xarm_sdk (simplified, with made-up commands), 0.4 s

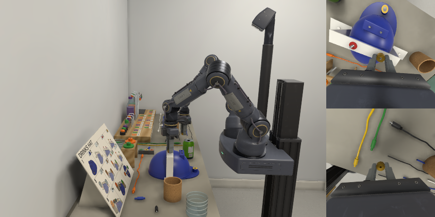R 377 -366 69, 1 0 -100, 50 -86 0, 25. L 459 158 143, 1 1 -100, -35 94 0, 24. Base. Camera 437 1487 648, 4 -98 -22, -100 -5 2
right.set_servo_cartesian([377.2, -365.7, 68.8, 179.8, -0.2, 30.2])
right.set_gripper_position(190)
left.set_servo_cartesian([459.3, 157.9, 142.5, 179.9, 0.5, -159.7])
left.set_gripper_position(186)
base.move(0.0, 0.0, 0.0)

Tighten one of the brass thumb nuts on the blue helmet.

right.set_servo_cartesian([377.1, -365.9, 68.8, 179.8, -0.3, 30.2])
right.set_gripper_position(1)
left.set_servo_cartesian([458.8, 157.7, 141.7, 179.7, 0.2, -171.4])
left.set_gripper_position(275)
base.move(0.0, -0.1, 0.0)
